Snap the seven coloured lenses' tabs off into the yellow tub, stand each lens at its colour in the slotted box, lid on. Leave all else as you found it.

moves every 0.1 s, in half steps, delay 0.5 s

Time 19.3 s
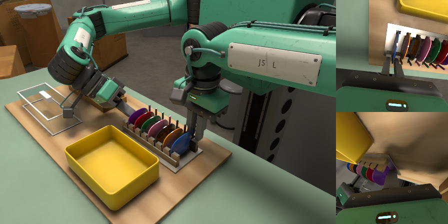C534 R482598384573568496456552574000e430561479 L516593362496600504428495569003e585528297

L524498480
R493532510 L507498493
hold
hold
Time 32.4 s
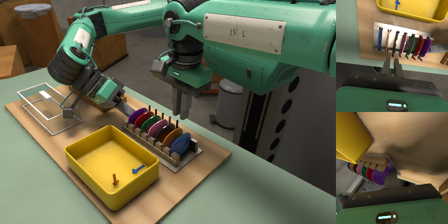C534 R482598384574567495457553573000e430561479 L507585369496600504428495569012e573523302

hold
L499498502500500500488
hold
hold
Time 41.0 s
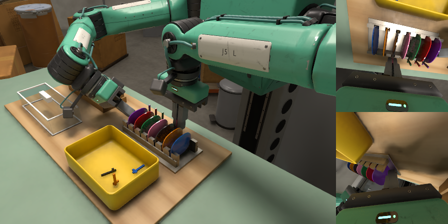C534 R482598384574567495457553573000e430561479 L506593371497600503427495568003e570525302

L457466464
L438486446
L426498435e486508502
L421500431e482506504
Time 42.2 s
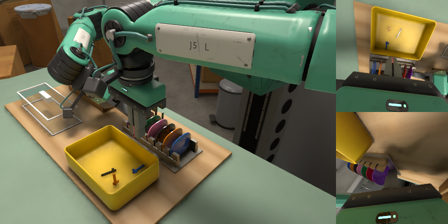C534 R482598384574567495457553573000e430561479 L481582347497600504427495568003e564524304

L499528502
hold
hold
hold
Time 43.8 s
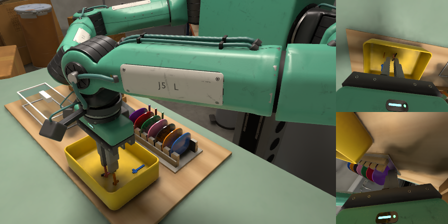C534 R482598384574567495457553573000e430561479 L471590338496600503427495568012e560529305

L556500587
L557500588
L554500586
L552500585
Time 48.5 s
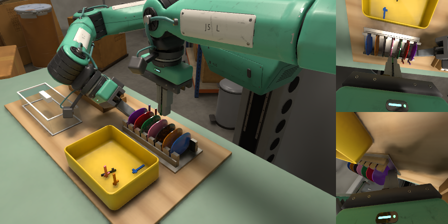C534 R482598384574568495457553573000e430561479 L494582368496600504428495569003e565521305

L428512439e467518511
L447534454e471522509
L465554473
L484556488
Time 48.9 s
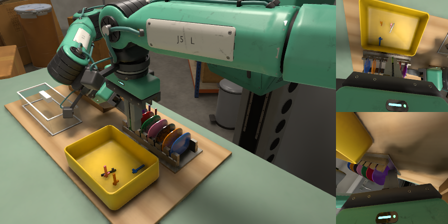C534 R482598384574567495457553573000e430561479 L478582353497600504428495569003e560523306

L494546498
L499526502
L500510503
hold
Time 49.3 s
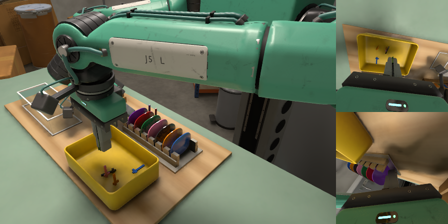C534 R482598384574567495457553573000e430561479 L467589343496600504428495569003e555528308

hold
L499500502500500500510
L499500502500500500509
hold
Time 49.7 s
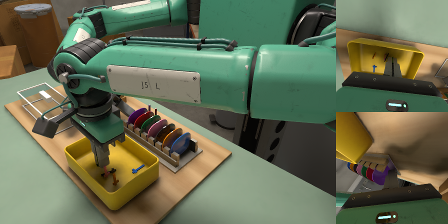C534 R482598384574567495457553573000e430561479 L466595342496600504428495569003e554531307

hold
L496498502
L496482502
L499464502
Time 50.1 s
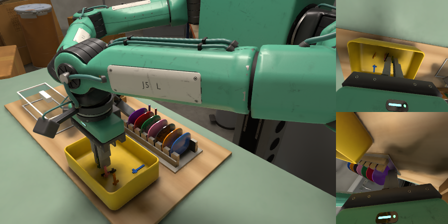C534 R482598384574567495457553573000e430561479 L466595342496600504428495569012e554531307

L506448509
L513444519e508468503
L530460541e512470501
L544482562
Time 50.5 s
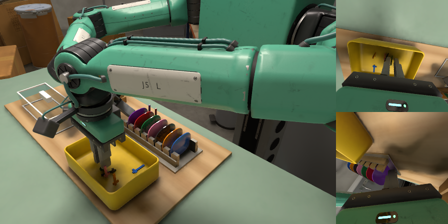C534 R482598384574567495457553573000e430561479 L466594342496600504428494569012e554531307

L557494575
L560498580
L562500582e506486502
L561500583e498484506
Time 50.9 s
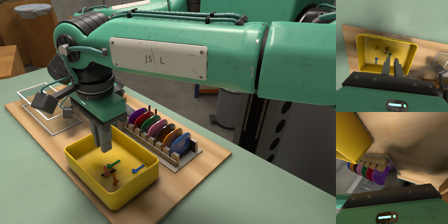C534 R482598384574567495457553573000e430561479 L470583347496600504428494569012e556525308

L557500585e491484509
L549502582
L535504567
L519504548
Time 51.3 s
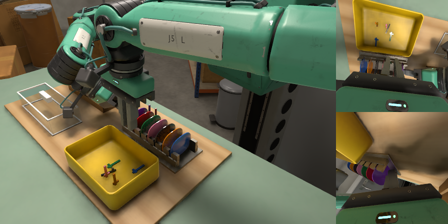C534 R482598384574567495457553573000e430561479 L482583363496600503428494569012e559522307

L506502526
hold
hold
hold
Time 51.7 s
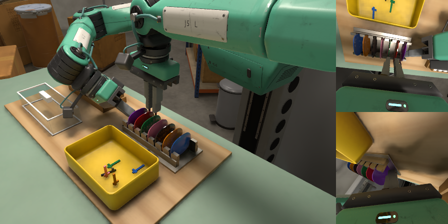C534 R482598384574567495457553573000e430561479 L493583379496600503428495569012e557519309

hold
L499510502
L499522502
L499532502
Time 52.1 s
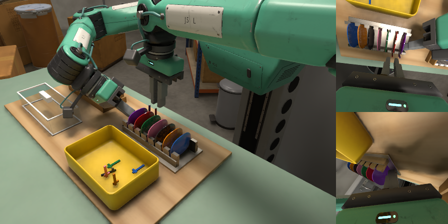C534 R482598384574567495457553573000e430561479 L494583382496600504428495569012e555519310

L496536502
L498536503
L499530502498498499500
L499516502
L497504500500500500500
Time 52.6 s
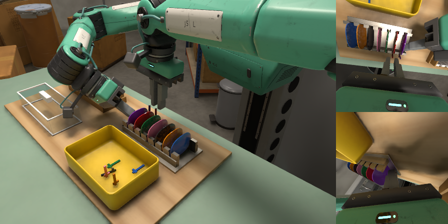C534 R482598384574567495457553573000e430561479 L494586382496600504428495569012e554521310

L499500502
hold
L499500502500500500488
hold
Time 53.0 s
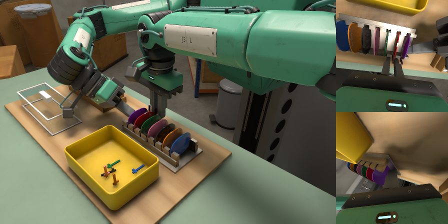C534 R482598384574567495457553573000e430561479 L494593382496600503427495568012e553524310

hold
hold
hold
L504500498e504494501
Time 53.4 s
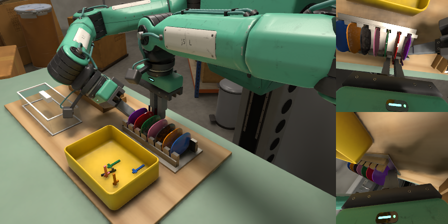C534 R482598384574567495457553573000e430561479 L494593382496600503427495568012e553524309

L511500495
L516500492
L522500486
L526500481
L523498482
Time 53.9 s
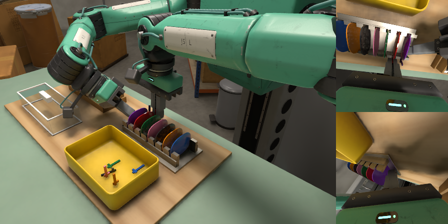C534 R482598384574567495457553573000e430561479 L494593382496600504427494569003e553524309

hold
L498500499
hold
hold
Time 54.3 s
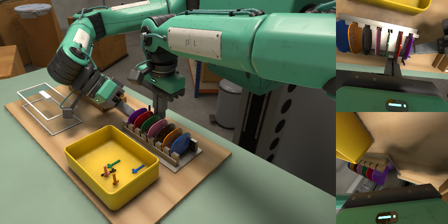C534 R482598384574567495457553573000e430561479 L497593380496600504427494568003e557524308

L499482502
L497462500
L489450492
L476452478
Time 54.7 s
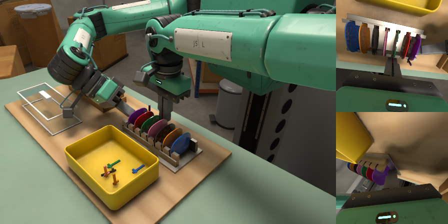C534 R482598384574567495457553573000e430561479 L498593379496600503427495568003e558524307

L458468452
L442488434e505504496
L433498422e500510497
L430500420e493512500
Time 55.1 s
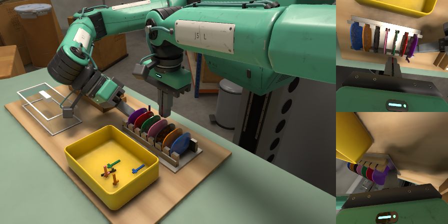C534 R482598384574567495457553573000e430561479 L497587378496600503427495568003e559521307

L430504420e486516502
L433510425e482516504
L452532443
L469552465
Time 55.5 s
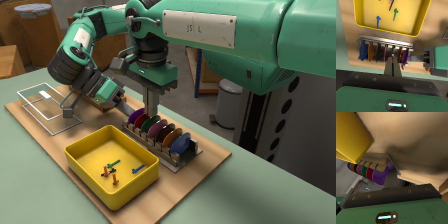C534 R482598384574567495457553573000e430561479 L487582366496600504427495568003e561521307

L484558484
L494548498
L499528502
hold
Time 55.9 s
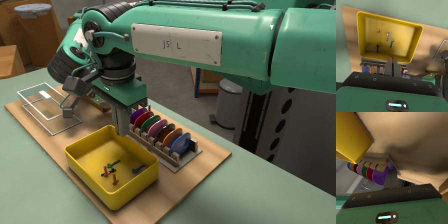C534 R482598384574567495457553573000e430561479 L474585350497600504427495568003e558525307

hold
hold
L498500503501500498510
L499500502501500498509
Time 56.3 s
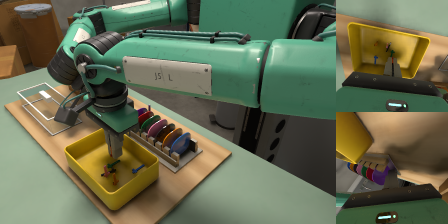C534 R482598384574567495457553573000e430561479 L472595348496600503427495568003e557530306

hold
hold
L496490502
L496470502
L501452508e501472506
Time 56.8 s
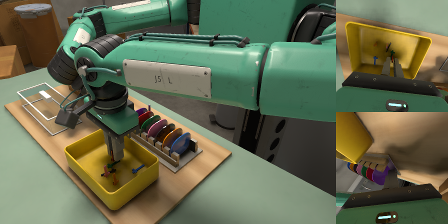C534 R482598384574567495457553573000e430561479 L472595348497600504427495568012e557530306

L512442518
L528452540
L545474564
L559492582e506482502
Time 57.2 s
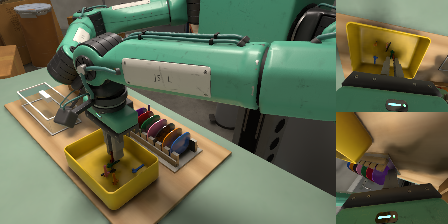C534 R482598384574567495457553573000e430561479 L472592348497600504427495568012e557529306

L563500590e502482504
L556502597e486484512
L538502601500500500500
L520502596
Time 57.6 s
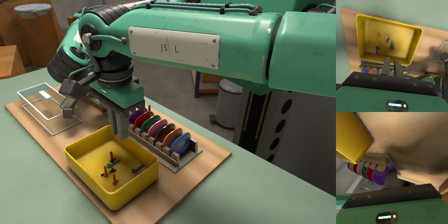C534 R482598384574567495457553573000e430561479 L478583356496600504427495568012e559524307

L503504574
L494502545
hold
hold
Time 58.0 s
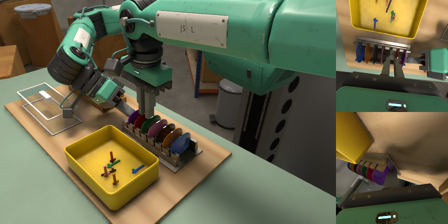C534 R482598384574568495457553573000e430561479 L489583375496600503427495568012e556520309

L500500500
hold
hold
hold
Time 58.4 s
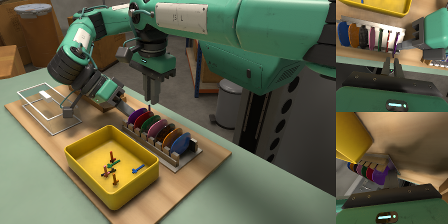C534 R482598384574567495457553573000e430561479 L489583386496600503427495568012e550518313

L496512502
L494526501
L494536501
L496540502
L498538503
L498532503e490512503
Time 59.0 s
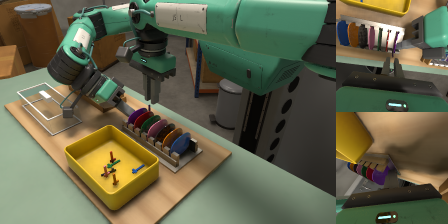C534 R482598384574567495457553573000e430561479 L490583386496600504427495568012e550519313

L499524502
L499524502501500498488
hold
hold
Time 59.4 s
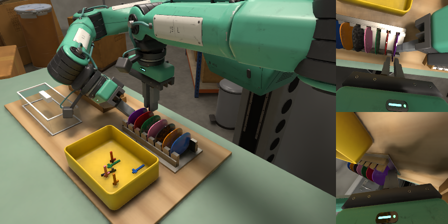C534 R482598384574567495457553573000e430561479 L489591386496600504427495568012e548523313

hold
hold
L503524500
L508524499
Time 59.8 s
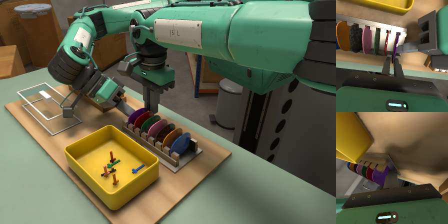C534 R482598384573568495457553573000e430561479 L489591386496600503427495568003e548522313

L515524493
L518524488
L524524483
L528524481
L530524479
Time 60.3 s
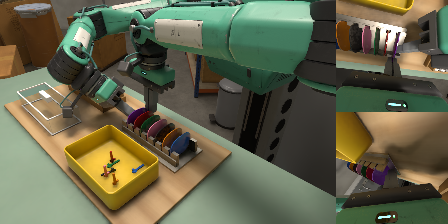C534 R482598384574568495457553573000e430561479 L489591386494600503427494568003e548522313

hold
hold
R493534510 L529524477
R494536508 L512516484
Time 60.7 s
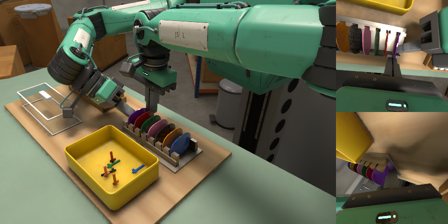C534 R482598384574567494457554573000e430561479 L489591386491599506428490569002e551523311

L499500494498498499500
hold
hold
R498522506 L497478500
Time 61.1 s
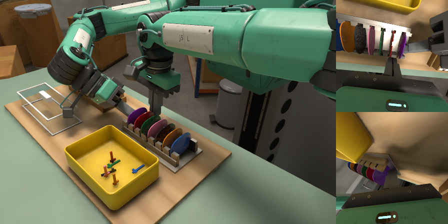C534 R482598384574567495457553573000e430561479 L493594383496600504427494568003e553524310

R499508504 L494458498
R495482506 L485444489
R489454515e495466506 L476446475e512476501
R480420525e492452519 L458464452e508488499
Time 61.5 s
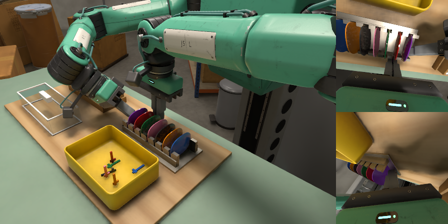C534 R482598384574567495457553573000e430561479 L494594382497600504426495568003e553524310

R472408532e493450527 L438486428e502506497
R470422528 L426502417e495518496
R479444519 L423504412e491520499
R490472510 L425502416e486518502
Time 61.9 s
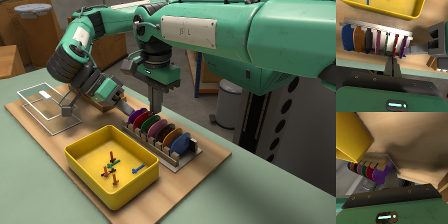C534 R481594385572569496456550574000e430558480 L491585380497600504427495568003e555520310

R500490507 L432508424e478520506
L447530440e479526505
R502500501 L465550460
L484558481
